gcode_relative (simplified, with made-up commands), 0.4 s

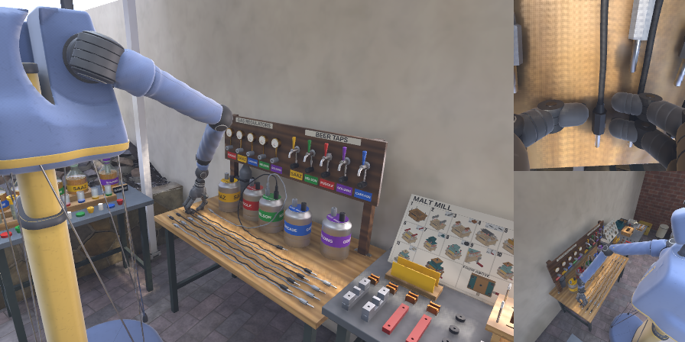R 634 246 5, -12 20 -97, -99 -11 10, 22, tips 0 -23 158, 15 21 160, -15 21 160. Base. Camera -210 -1355 845, 61 73 -31, 77 -63 2

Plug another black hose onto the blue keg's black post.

G91 G1 X0.0 Y0.0 Z0.0 A0.0 B0.0 C0.0 S11.9
M100 (thumb) 0.0 3.7 0.1
M100 (index) 0.0 -5.0 -0.3
M100 (middle) 0.0 -6.4 -0.5
